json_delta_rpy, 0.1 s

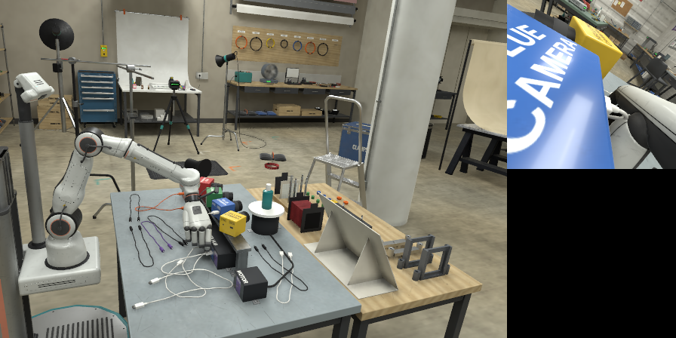R 581 -248 30, 6 -8 -100, -5 -100 7, 18, tips 25 38 155, 24 94 156, 9 61 104, -14 58 91, -30 56 82. Base. Camera 190 -1573 836, 38 87 -31, 92 -38 8

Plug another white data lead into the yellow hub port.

{"arm": {"thumb": {"thumb_x": -0.3, "thumb_y": 3.6, "thumb_z": -0.5}, "index": {"index_x": 0.3, "index_y": -1.6, "index_z": -0.3}, "little": {"little_x": -0.3, "little_y": 0.0, "little_z": 1.0}}}
